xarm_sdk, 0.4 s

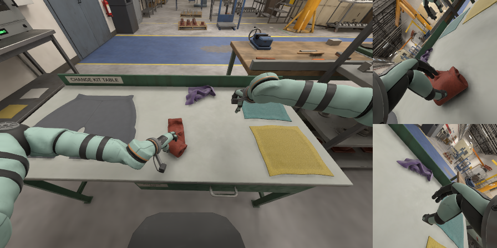R 579 -225 367, 9 0 -100, 100 0 9, 44, tips 12 11 104, 18 68 105, 3 68 105. L 436 66 263, 25 -15 -96, -83 48 -29, 43, tips 12 -12 104, 17 -67 105, 3 -67 105. Base. Head 0 42. Camera 143 0 748, 65 0 -76, 0 -100 0
right.set_servo_cartesian([579.2, -225.2, 366.7, 175.1, 0.1, 90.0])
right.set_gripper_position(460)
right.move_thumb(12.2, 11.3, 104.3)
right.move_index(17.8, 67.6, 105.1)
right.move_middle(3.4, 67.6, 104.9)
left.set_servo_cartesian([436.2, 66.0, 263.1, -163.4, -0.1, -120.1])
left.set_gripper_position(452)
left.move_thumb(12.3, -11.6, 104.4)
left.move_index(17.4, -66.8, 105.0)
left.move_middle(3.5, -67.3, 105.0)
base.move(0.0, 0.0, 0.0)
head.move(0.1, 41.9)

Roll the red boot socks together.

right.set_servo_cartesian([578.9, -225.0, 366.5, 175.1, 0.1, 90.0])
right.set_gripper_position(462)
right.move_thumb(12.3, 11.1, 104.2)
right.move_index(17.8, 67.8, 105.1)
right.move_middle(3.4, 66.9, 104.9)
left.set_servo_cartesian([431.2, 68.9, 233.1, -162.2, 0.1, -120.0])
left.set_gripper_position(454)
left.move_thumb(12.5, -11.3, 104.4)
left.move_index(17.4, -67.0, 105.1)
left.move_middle(3.5, -67.4, 105.0)
base.move(0.0, -0.1, 0.0)
head.move(-0.1, 41.9)
